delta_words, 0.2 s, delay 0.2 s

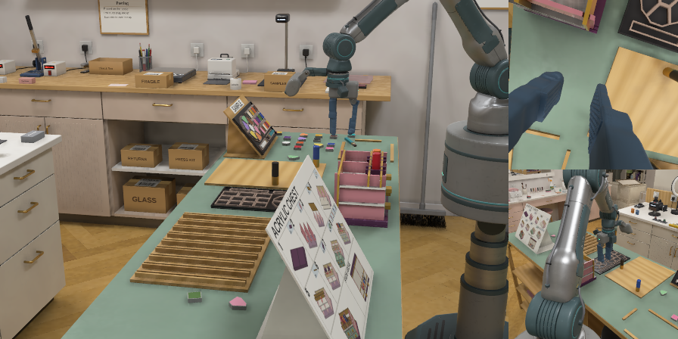R 240 487 1925, -1 100 0, -98 -1 19, 35. Base. Camera 1522, 0 30 95, 100 1 0

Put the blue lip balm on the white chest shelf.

R left 31 down 24 away 100 tipaway 0 B500500500
